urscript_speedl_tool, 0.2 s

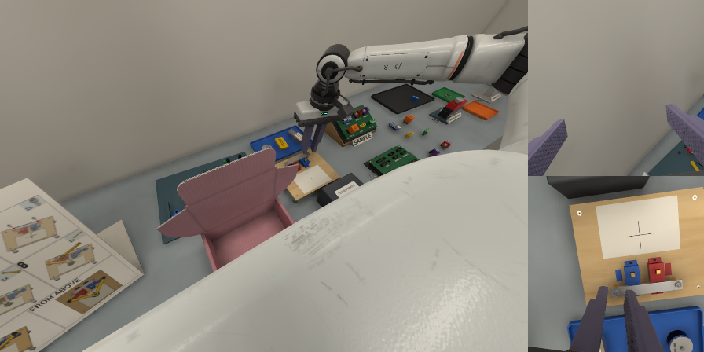R 152 428 423, 0 100 0, -97 0 -23, 22. L -425 -5 68, 11 28 95, 98 13 -15, 128. Base. Head -30 54. Camera 508, 0 81 58, 100 0 0

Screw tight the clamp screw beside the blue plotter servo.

speedl(in_tool([-0.001, -0.002, 0.000, 0.00, 0.00, -0.01]), a=5) # right
rq_move(212) # right
speedl(in_tool([0.000, 0.000, 0.000, 0.00, 0.00, 0.00]), a=5) # left
rq_move(0) # left
set_base([0.000, 0.000, 0.00])
set_head([0.00, 0.00])
